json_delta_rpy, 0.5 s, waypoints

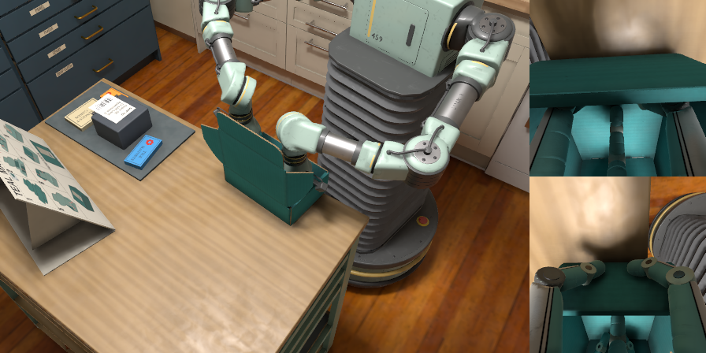R 518 -131 29, 0 5 -100, -90 44 2, 33, tips 0 -26 145, 21 9 143, -22 13 144. L 515 41 18, 0 0 -100, 86 52 0, 23, tips 0 19 146, 17 -10 147, -16 -11 146. Base. Camera 1103 551 1031, -44 -46 -77, -71 70 -1

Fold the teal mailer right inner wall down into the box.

{"right": {"position": {"x": 0.0, "y": -2.0, "z": 6.4}, "rotation": {"roll": 0.2, "pitch": 0.1, "yaw": 0.2}, "grip": 0.08, "thumb": {"thumb_x": 0.0, "thumb_y": 16.4, "thumb_z": -5.1}, "index": {"index_x": -15.2, "index_y": -4.7, "index_z": -4.3}, "middle": {"middle_x": 19.7, "middle_y": -12.9, "middle_z": -8.9}}, "left": {"position": {"x": -2.2, "y": 1.3, "z": -10.5}, "rotation": {"roll": 0.0, "pitch": -0.1, "yaw": -0.3}, "grip": 0.21, "thumb": {"thumb_x": 0.0, "thumb_y": 0.0, "thumb_z": 0.7}, "index": {"index_x": 6.0, "index_y": -5.8, "index_z": 3.2}, "middle": {"middle_x": 0.0, "middle_y": -1.1, "middle_z": 0.9}}, "base": {"forward": 0.1, "left": 0.1, "turn_left": 0.0}}
